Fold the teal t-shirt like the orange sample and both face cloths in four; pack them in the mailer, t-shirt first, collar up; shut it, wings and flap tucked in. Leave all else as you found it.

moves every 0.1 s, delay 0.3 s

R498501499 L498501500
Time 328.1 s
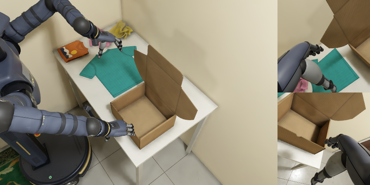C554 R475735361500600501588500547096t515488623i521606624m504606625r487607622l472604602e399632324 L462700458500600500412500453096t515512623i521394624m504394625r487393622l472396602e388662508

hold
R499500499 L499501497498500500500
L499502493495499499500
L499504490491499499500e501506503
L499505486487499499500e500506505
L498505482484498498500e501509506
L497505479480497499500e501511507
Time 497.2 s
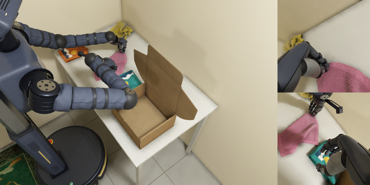C554 R451753472500600500556500583032t515523625i521570625m504570625r488571622l472573609e486700386 L470784547499600499444499417000t513460624i520452625m503451627r487453622l473451610e378726507

L499490502501501500500
L499493501
L500495501500501500500t502499500i500498501m500497500r500496500l500497500
Ll500496500
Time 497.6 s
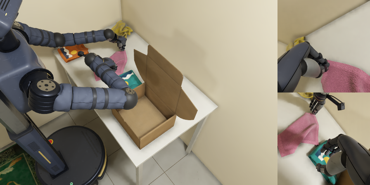C554 R451753472500600500556500583032t515523625i521570625m504570625r488571622l472573609e486700386 L469780548500600500442500419000t513458624i521453625m504454625r487453622l473451610e376725509

Lm500497500
hold
hold
Lt501497499
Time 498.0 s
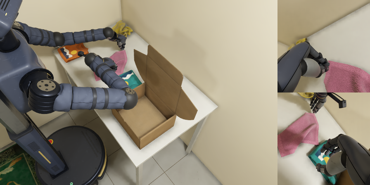C554 R451753472500600500556500583032t515523625i521570625m504570625r488571622l472573609e486700386 L469777549500600500441501419000t514459624i521451625m504451625r487451622l473449610e375725510

hold
Li500501499
Lt502498500i500499500m500499500r500498500l499499500
L500501499500499500500t502505500i500490502m500492500r500491501l498492501
L500501498t501515500i501482502m500484500r500486501l499487500
L500501497500498500500t501519500i500477501m500481501r500483500l500483500
L500500496500498500500t500515500i500482499m500486500
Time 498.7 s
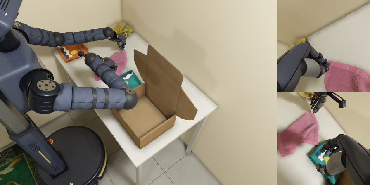C554 R451753472500600500556500583032t515523625i521570625m504570625r488571622l472573609e486700386 L469777549500600500441500419000t513460625i521452625m504450626r487449622l473447610e375725510

L500501496500498500500i499489498m500491499r500491499l501491499
L500501497500498500500m500496499r500494499l501494499
L500501497500497500500r500496500
L500501497
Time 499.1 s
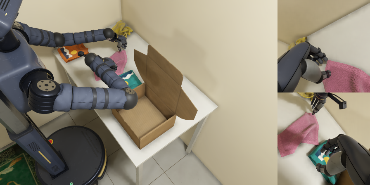C554 R451753472500600500556500583032t515523625i521570625m504570625r488571622l472573609e486700386 L469777547500600500443500418031t514477625i521431626m504431626r487432622l472430610e376726509

L500501497500498500500
L500502498
L500507499
L500512500
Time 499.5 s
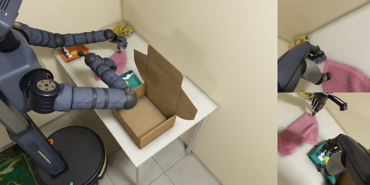C554 R451753472500600500556500583032t515523625i521570625m504570625r488571622l472573609e486700386 L469778546500600500446500416038t515480625i521426625m504427625r487426622l473425609e376726508

L500513500
L500511500
L500509500
L500506499
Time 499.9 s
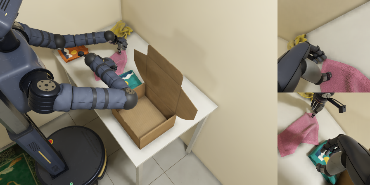C554 R451753472500600500556500583032t515523625i521570625m504570625r488571622l472573609e486700386 L469781546500600500447500415038t515480625i521426625m504427625r487426622l473425609e377727507

hold
Lt501500500
hold
Li501501501m501499501
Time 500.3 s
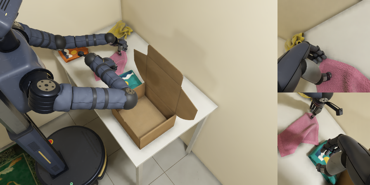C554 R451753472500600500556500583032t515523625i521570625m504570625r488571622l472573609e486700386 L469784546500600500447501415038t514480625i521426625m504427625r487426622l473425609e377727506

Lt501494500i500504500m500504500r500506500l500506500
Lt501495500i500505500
Lt501495500i500506500m500505500r500506500
Lt500495500i500505500m500505500r500506500l500505500
Lt500495500i500505500m500505500r500506500l500505500
Lt500495500i500506500m500505500r500506500l500505500
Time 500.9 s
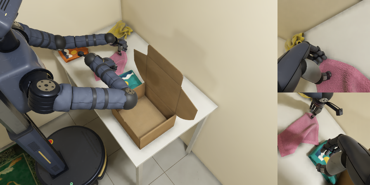C554 R451753472500600500556500583032t515523625i521570625m504570625r488571622l472573609e486700386 L469784546500600501447501415032t515476625i521429625m504429625r487430622l472429609e377727506

Lt500494500i500506500m500505500r500506500l500505500
Lt500494500i500506500m500505500r500506500l500505500
Lt500494500i500506500m500505500r500506500l500505500
Lt501493499i500506499m500505500r500506500l500505500
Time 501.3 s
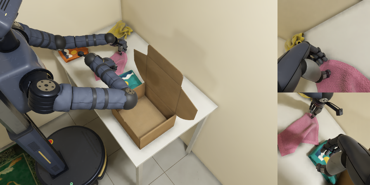C554 R451753471500600500556500583032t515523625i521570625m504570625r488571622l472573609e486700386 L469784545500600501447501415023t515473625i521435626m504435625r487437622l472435609e377727506

Lt501493499i500506499m500505500r500506500l500505500
Lt501493499i500506500m500505500r500506499l500505500
Lt500495500m500505500r500506499l500505500
Lt500495500i500505500m500505500r500505500l501505500
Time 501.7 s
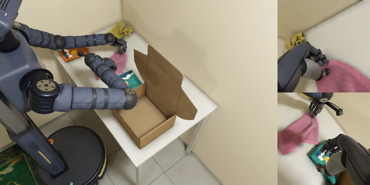C554 R451753471500600500556500583032t515523625i521570625m504570625r488571622l472573609e486700386 L469784545500600501447501415011t514467625i521442626m504441625r487445622l472441609e377727506

Lt500494500i500507499m500505500l501505500
Lt500493499i500507498m500505500
Lt500495499i500505499l500503500
Lt501489497i499506498m500502499
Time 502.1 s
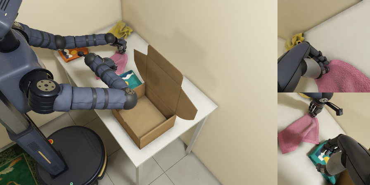C554 R451753472500600500556500583032t515523625i521570625m504570625r488571622l472573609e486700386 L469784545500600501447501415001t515463625i521447626m504447625r487452622l472447609e377727506

Lt501482494i499509497m501504498
Lt502477491i498513495m501505497
hold
hold
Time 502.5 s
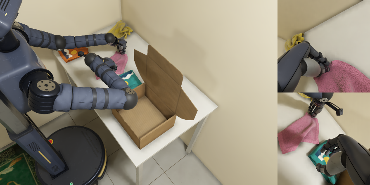C554 R451753472500600500556500583032t515523625i521570625m504570625r488571622l472573609e486700386 L470784545501600501447501415000t515462626i521449626m504450626r487453622l472451609e377727506

hold
L498502500
hold
L498503500
L498503499
hold
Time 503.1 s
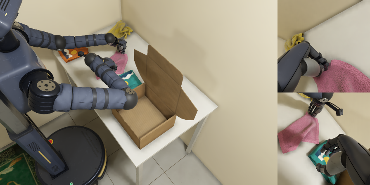C554 R451753471500600500556500583032t515523625i521570625m504570625r488571622l472573609e486700386 L469784545500600501447501415000t513456624i520451625m504451625r487453622l472451609e377728506

hold
hold
L498502499
hold
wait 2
